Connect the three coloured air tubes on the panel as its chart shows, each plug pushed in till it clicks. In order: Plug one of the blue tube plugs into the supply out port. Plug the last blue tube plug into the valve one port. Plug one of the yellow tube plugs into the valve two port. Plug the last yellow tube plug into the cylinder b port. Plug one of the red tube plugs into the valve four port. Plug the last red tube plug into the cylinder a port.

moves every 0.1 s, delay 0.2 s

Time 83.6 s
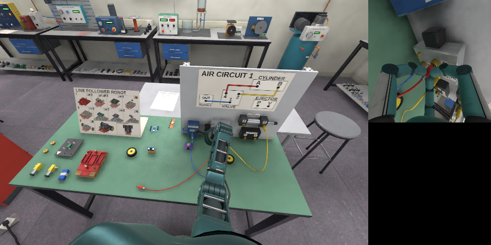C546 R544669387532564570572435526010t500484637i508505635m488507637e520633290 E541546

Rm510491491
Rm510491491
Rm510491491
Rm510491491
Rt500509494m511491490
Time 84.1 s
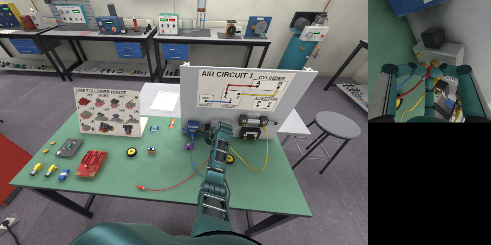C546 R544669388532564570572435526010t500484636i508505635m488507636e520633290 E541546

R499500502t500513491i492495496m516488485
Rt500517487i487492490m520485479
R499501501m520485479
Rm521485478
Ri488493491m521485478
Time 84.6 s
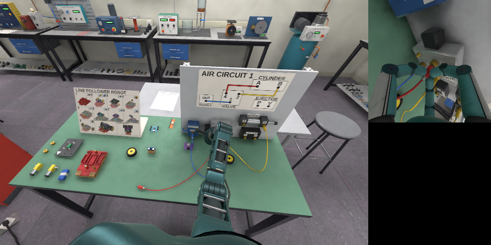C546 R544669388532563571572435526010t500484636i508505635m488507636e520633290 E541546

R500500502t500517486i489493493m521485478
R500500503m521485478
R500500504i490494494m521484478
R500500505m521484477
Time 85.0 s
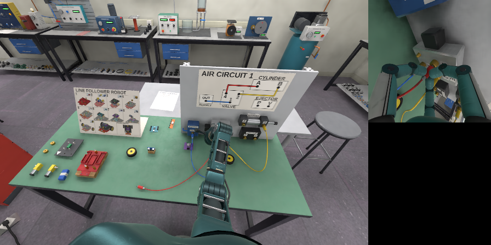C546 R544669388532563571572435526009t500484636i507504634m488507636e520633290 E541546

R500500506m521484477
R500500507m521484477
Ri490494495m521484477
Ri491495496m520484478
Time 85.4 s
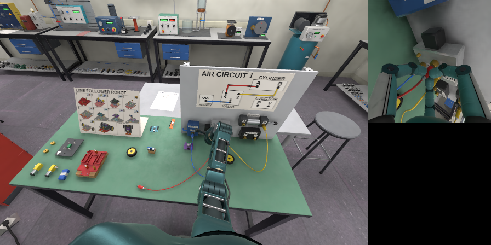C546 R544669388532564570572436526009t500484636i507504634m488507636e520633291 E541546

Rm521484477
Rt499517485i492495497m521484476
R500500506m521484476
R500501507m521484477
R500501508i493496498m521484477
R500501509m521484477
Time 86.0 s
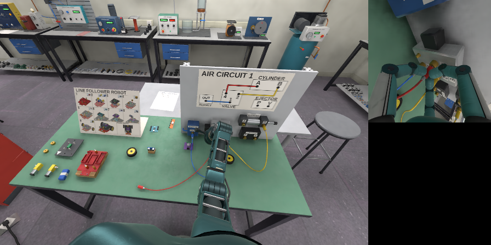C546 R544669389532564570572436526009t500484636i507504633m488507636e520633291 E541546

R500501509m521484477
Ri493496499m521484477
R500500507i494497500m521484476
Rm521484476
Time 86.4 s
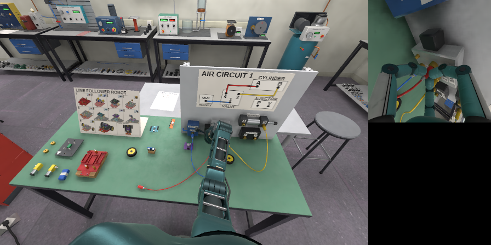C546 R544669390532564570572436526009t500484636i506504633m488507636e520632292 E541546

Rm521483476
Rt499518484i495497501m521483476
Rt499516486i496497501m520486479
R500500505t500508494i498499500m510492491
R500500502t500499500i499500500m501500500
R500500500i501500500m499500500
Rt500498500i502501500m498501500
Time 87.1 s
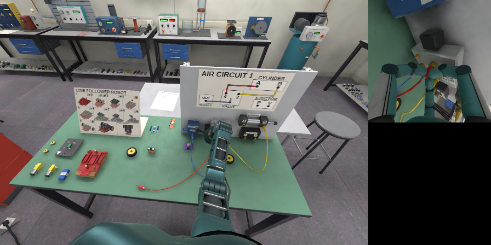C546 R544669390532563570572435526009t500484636i506504633m488507636e520632292 E541546

R500500498t500497500i503502500m498501500
R500500497t500496500i504502500m496502500
R500500497t500492500i512507502m492505500
Ri512507503
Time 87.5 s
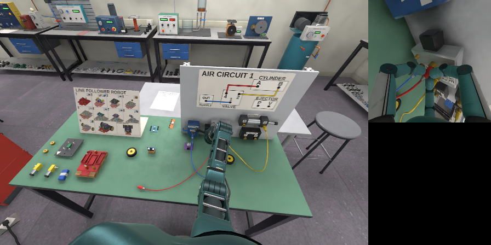C546 R544669389532563571572435526013t500481636i508505633m486508637e520632290 E541546

Rt500496500i510506503
hold
Ri503502501
R499500497i503502501
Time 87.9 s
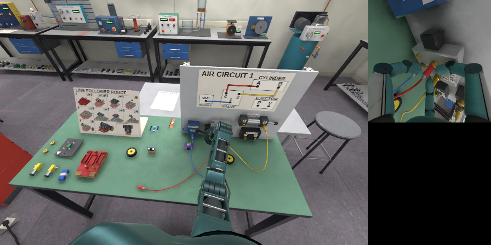C546 R544669388532563571572435526032t500474636i519511635m478513637e520633290 E541546

R497501493i504502502
R494504488i502501501
R491506483
R489503473501500500500
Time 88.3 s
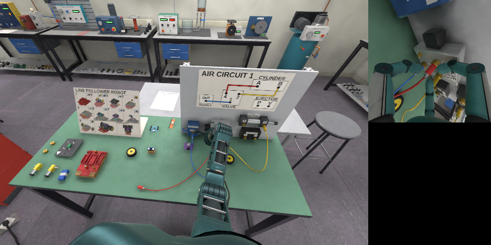C546 R543669386532563571572435526035t500474636i523513637m478513637e519634288 E541546

R488497462502501501500i499500500
R483493456502503505500
R477493455500506510500
R471494459498507515500
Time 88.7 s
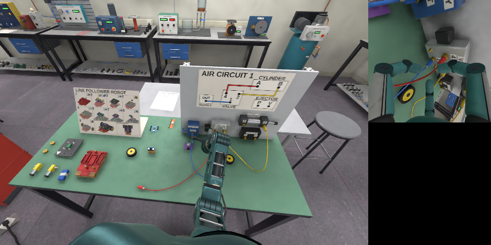C546 R538669374531562572573436524035t500474636i523513637m478513637e516641278 E541546

R468495463497507517500
R467497468496507518500
R466498470496507518500
R465498472495506518500
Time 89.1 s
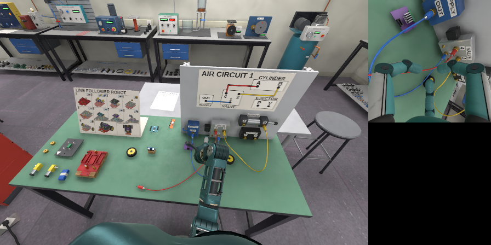C546 R526667357525570567586453517035t500474636i522513637m478513637e512647266 E541546

R464498474495505518500
R464499477494505518500
R465500478494505518500
R465499480494504518500
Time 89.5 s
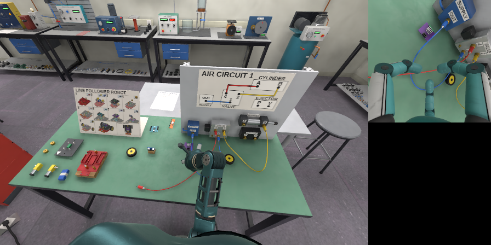C546 R511666346511579561597477512035t500474636i522513637m478513637e509650258 E541546

R465500480493504518500
R466500481492504518500
R466501482492504517500
R466502483492503517500
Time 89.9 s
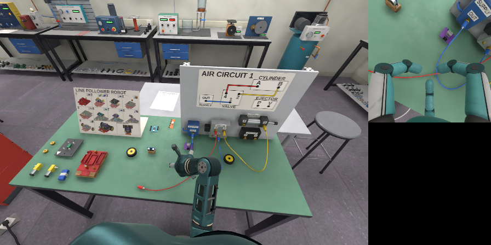C546 R496666337494585553600503506035t500474636i522513637m478513637e507651252 E541546

R466502483491503517500
R467503482490503517500
R466504483490503516500
R466506483490502516500
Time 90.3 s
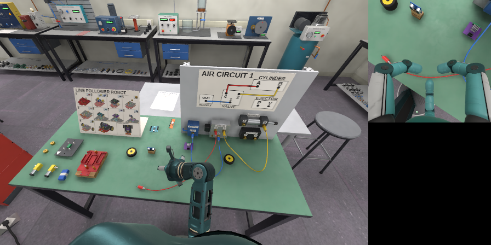C546 R481667330476587543596527499035t500474636i522513637m478513637e505652247 E541546

R466506484490502516500
R467509484489503516500
R466511485488503515500
R468515487488502512500
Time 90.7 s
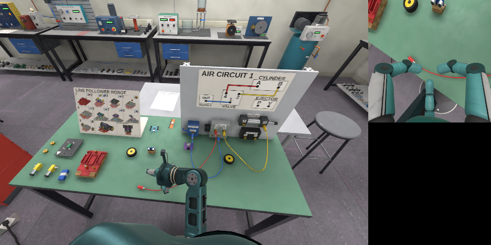C546 R466669322458585531587547490035t500474636i522513637m478513637e504653242 E541546

R471517490490501509500
R478518493493500506500
R485517496495499503500
R492512499
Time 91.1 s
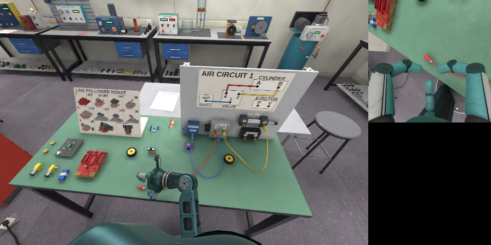C546 R453676317445581519579558479035t500474636i522513637m478513637e504653238 E541546

hold
hold
hold
R492509503
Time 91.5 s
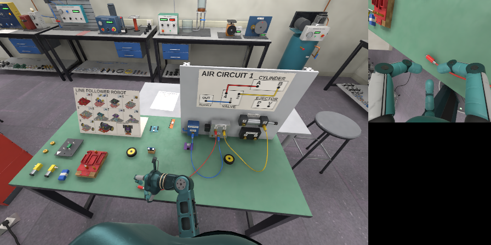C546 R450680317444581516578559478035t500474636i522513637m478513637e504653238 E541546

R483518505500499500500
R479522507
R480521507500499500500
R486517505t500502499i497498498m503498498
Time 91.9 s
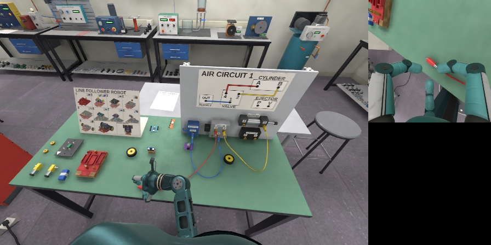C546 R446684318444581516578559478035t500474636i522513637m478513637e504653240 E541546

R493512502t500502500i498499500m502499500
R498508500t500505500i496498500m504498500
R500506500i496498501m504498501
R500503500t500504500i496498500m504498500
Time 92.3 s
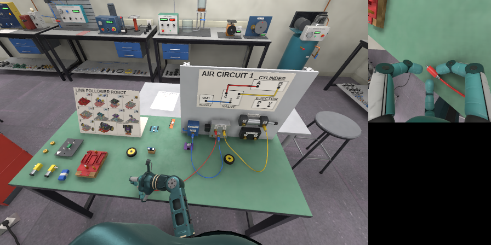C546 R441691320444581515578558479031t500476636i520512636m480512636e503652243 E541546

R500502500t500503500i496497500m504498500
R500502500t500503500i495497500m504497500
R501502500t500504500m504498500
Rt500504500i496497500m504498500
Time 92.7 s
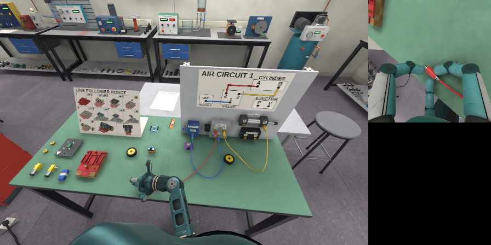C546 R441692320444581515578559479020t500481636i516509637m484509636e503652243 E541546

Rt500504500i500500499m500500499
Rt500504500i500500499m500500499
Rt500504500
Rt500504500
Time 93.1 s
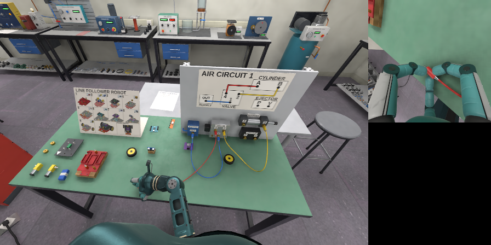C546 R441692320444581516578559479014t500486636i513508637m486508637e503652243 E541546

Rt500501499i498499499m502499499
Rt500502498i495497497m505497497
R500502500
Rt500502499i494497497m506497497
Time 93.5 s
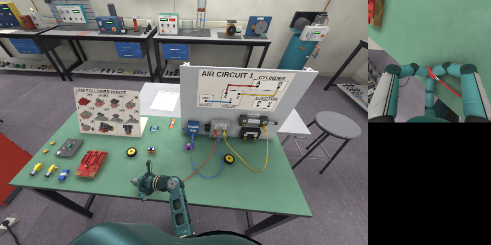C546 R441692320443581516578559479013t500488636i514508637m486508636e503652243 E541546

Rt500502499i493496496m507496496
R500500500i492496495
R503495501501500501500t500502499i492496494m508496494
R507488502502501501500i491495494m509495494
R514479504503502502500i490495493m510495493
R521472506503503502500t500501499i489495492m511495492
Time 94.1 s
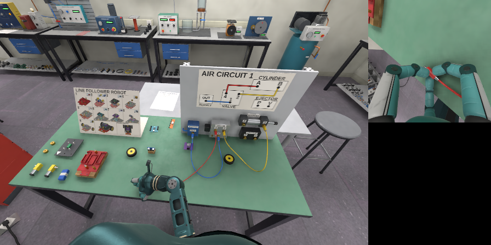C546 R441692320443581516578559479011t500490634i513508637m486508637e503652243 E541546

R531467509504507502500t500502500i488494492m512494492
R538466511504511502500i487494491m513494491
R544468512504515502500i487494491m513494491
R547472512504517502500i487494490m512495491
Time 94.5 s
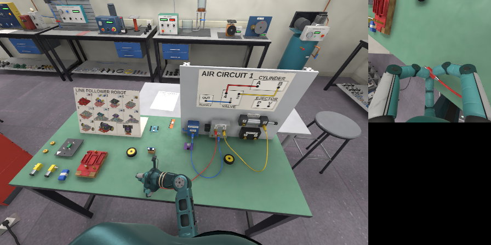C546 R450681323442578523575562478010t500492634i513508637m486508637e504653240 E541546

R549476512504518501500i488495491m512495491
R551478512503519501500i487495491m513495491
R552481513503519501500i487495490m513495490
R552484513503519501500t500500501i487495490m513495490
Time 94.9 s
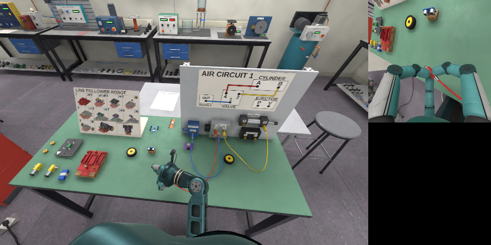C546 R469669328447575540567566465010t500492634i513508637m486508637e504653235 E541546

R553486513502519501500i487495490m513495490
R553487513502518501500i487496490m513496490
R554488513502518501500i487496490m513496490
R554490513502518500500i487496490m513496490
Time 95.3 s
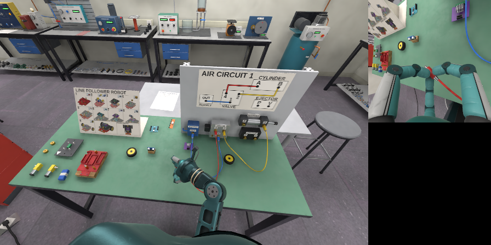C546 R491662333458572555554568451010t500492634i513508637m486508637e503653234 E541546

R554491513502517501500i486496490m513496490
R554491514502517501500t500499501i486496490m513496491
R554492514502517501500i486496490m514496491
R554493515502516501500i486496490m514496491
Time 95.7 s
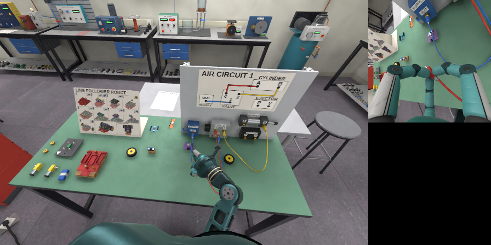C546 R514657338472570566540571442010t500492635i513508637m486508636e504653237 E541546

R553493517502515502500i486496490m514496491
R553492519502515502500i486496489m514496490
R553493520502515502500i486496489m514496490
R552494522502514502500i486496490m514496490
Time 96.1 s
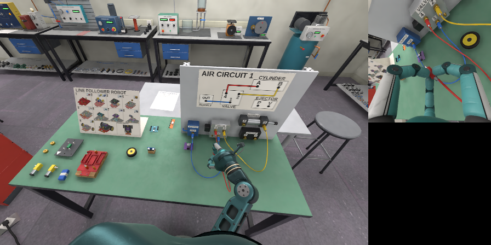C546 R536654345486567573524574437010t500491635i513508637m486508637e510652244 E541546

R550495525501513502500i486496490m514496490
R548496528501513502500t500499501i486496490m514496490
R544498533501512502500i486496489m514496490
R539500537500511502500i486496489m514496490
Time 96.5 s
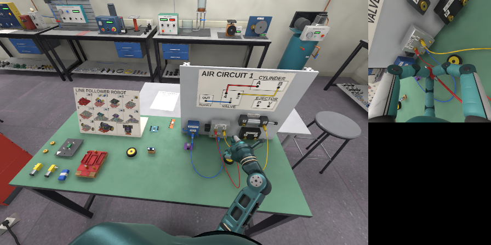C546 R558651354498565576508576435010t500491635i513508637m486508637e519650253 E541546

R531501538499508502500i486497490m514496490
R521502536499506502500i486497490m514496490
R512503529499503501500i486497490m514496490
R505503522499501500500i486497490m514497490
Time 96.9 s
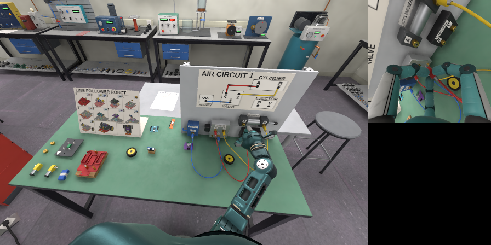C546 R575651368506565575496576435011t500490636i513508637m486508636e529644265 E541546

R501502512i485497490m514497490
R499501504499500500500i485497490m514497490
Ri486497490m514497490
Ri486497490m514497490
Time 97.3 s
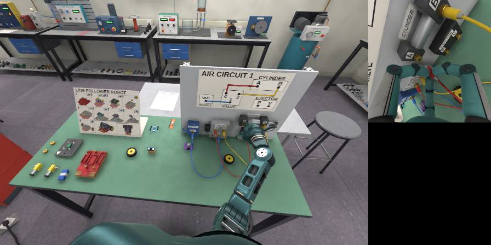C546 R579652377508566574493575434011t500490636i513508637m486508636e533640272 E541546

R499500501i486497490m514497490
R500499504i486497490m514497490
R501499507i486497490m514497490
R502498509i486497490m514497490
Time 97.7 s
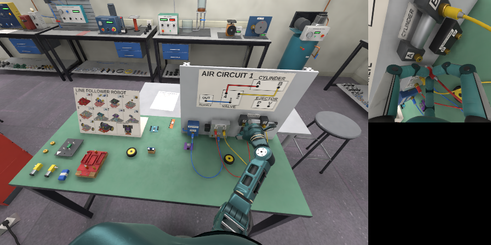C546 R579652378507567574493574433011t500490636i513508637m486508636e533640273 E541546

R501498509i486497490m514497490
R501498509i486497490m514497490
R501500507i486497490m514497490
R501500506i486497490m514497490
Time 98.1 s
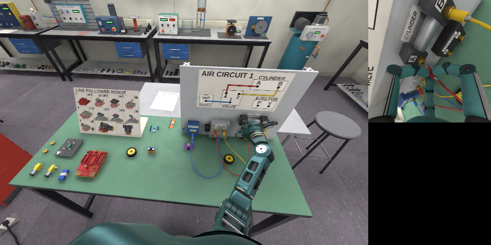C546 R580651381507567574493574433011t500490636i513508637m486508636e534638275 E541546

R500500506i486497490m514497490
R500499505i486497490m514497490
R500499505i486497490m514497491
R500499505i486497490m514497491
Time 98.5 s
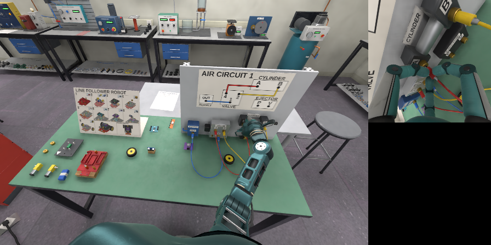C546 R580652384507567574493574433011t500490636i513508636m486508636e535636277 E541546

R500500505i486497491m514497491
Ri486497491m514497491
Ri486497492m514497491
Ri486497491m514497491
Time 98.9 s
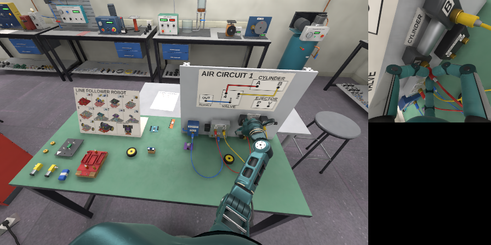C546 R580651385508567574493574433011t500490636i513507635m486508636e535636279 E541546

Ri486497491m514497491
Rt500502500i483496489m517495488
R499500502t500507495i478492482m523492481
R498500502t500509495i477491481m524491480
Ri477491480m524491479
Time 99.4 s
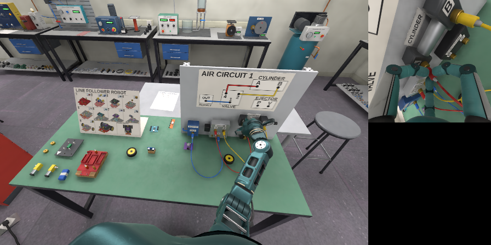C546 R580651385508567574493574433011t500490636i513507635m486508635e535636279 E541546

Ri477491480m524491479
Rt500509494i477491480m523491480
R499501502500500500500i477491480m523491480
R499501503i477491480m524491480
R499501505i477491480m524491480
R499501506i477492480m524491480
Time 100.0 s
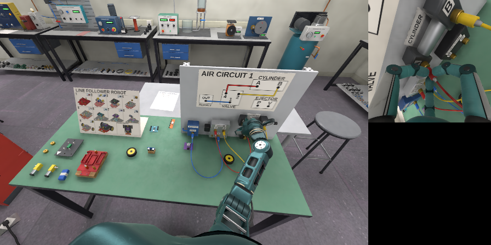C546 R580651385508567574493574434011t500490636i513507635m486508635e535636278 E541546

R499501507i476492480m523491480
Rt500508495i477492481m523492481
Ri476492480m524491480
Ri476492480m524491479
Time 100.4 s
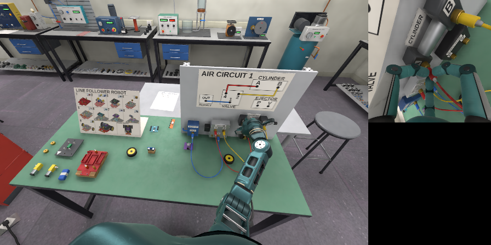C546 R580651386508567574493575434010t500490635i513507635m487508635e535635280 E541546

Ri476492480m524491479
Ri477492480m524491480
Ri477492480m523492480
Rt500507497i477492481m523492481
R499502506i477492480m524492480
R499503508i476492481m524492480
R499503509i477492481m523492480
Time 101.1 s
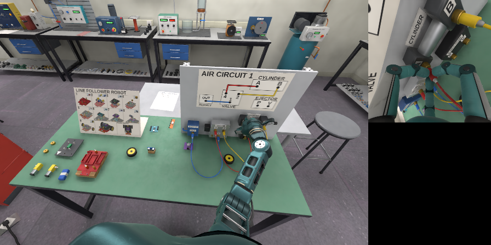C546 R580651386508567574493575434010t500490635i513507635m487508635e535635280 E541546

R499503510i477492481m523492481
R499503511i477492481m523492481
Rt500512491i480489484m520489484
hold
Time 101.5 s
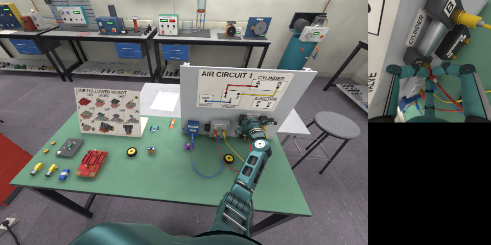C546 R580651387508567574493575434010t500490634i513507635m487508635e535635281 E541546

hold
Rt500509495i480488482m520488483
Rt500506498m521488481
R499498503t500502503i479488480
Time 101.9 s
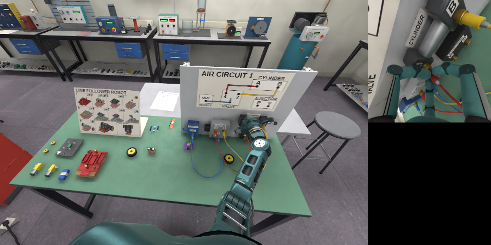C546 R580652387508567574493574433007t500495630i513507637m486508636e535634281 E541546

hold
R499497504t500500505i478488479m521489480
Ri478488478m522489479
R499497505
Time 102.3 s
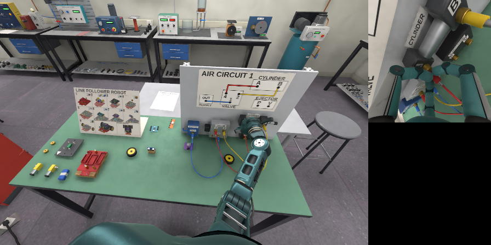C546 R580652388508567574493574433005t500498627i513507637m487508637e535634281 E541546

R499497506t500499505i478489477m522489478
Rt500498506i477489477m522489478
Ri477489477m522489478
Rt500498507i477489477m523489478
Rt500497507i477489476m523490477
Rt500497508i477489476m523490477
R500495506i477489476m523490477
R500494507t500496509i476489476m523490477
Ri476490475m523490476
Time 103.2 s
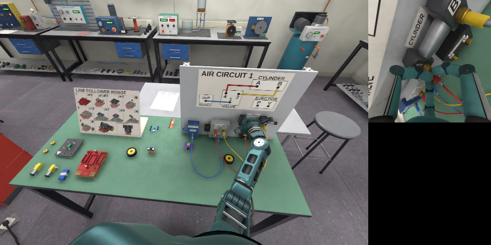C546 R580652388508567573493574433005t500498627i513507637m487508637e535634281 E541546

R500494508t500495510i476490475m524490476
Ri476490475m524490476
Rt500503500i480488481m520489482
hold
hold
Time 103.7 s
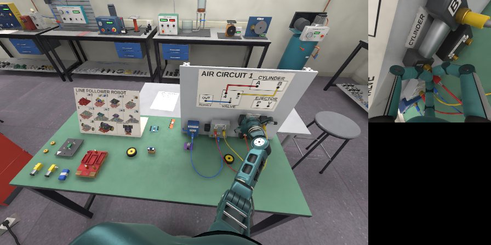C546 R580652388507568573493574433005t500498628i513507637m487508637e536634282 E541546

R500496503t500501501i486492489m514492489
R500496499t500499501i496498498m504498498
R500497499t500498501i501500500m499500500
R500498499t500497501i501501500m499501500
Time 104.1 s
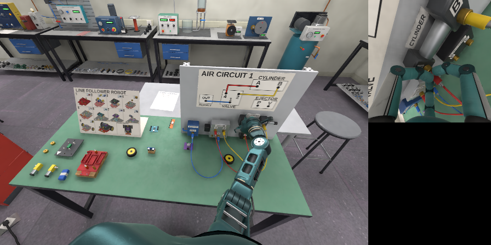C546 R580652388508568573493574433004t500499626i513507637m487508637e536634281 E541546

Rt500497501i502501500m498501500
R500502496t500497500i502501499m497501499
R499504488t500497500i503501499
R498504481t500495508i496498499m504498499
